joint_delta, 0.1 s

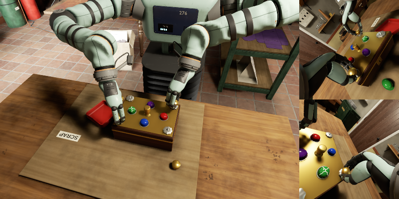R joints 90 50 -65 90 93 -75 54, 605 -76 114, 0 -1 -100, 87 50 -1, 17, tips 14 24 104, 20 54 105, 5 54 105. L joints 117 58 -99 118 87 -68 99, 506 74 114, -1 0 -100, -97 25 1, 17, tips 11 -24 104, 21 -54 105, 6 -54 105. Torso joints 211. Base. Camera 946 119 558, -68 -20 -70, -26 97 -2

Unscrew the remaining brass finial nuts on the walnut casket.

R459477574401683503082485t500515495i499492498m500492497 L580401435464611330847485t502486496i498509497m500508497 B500500500
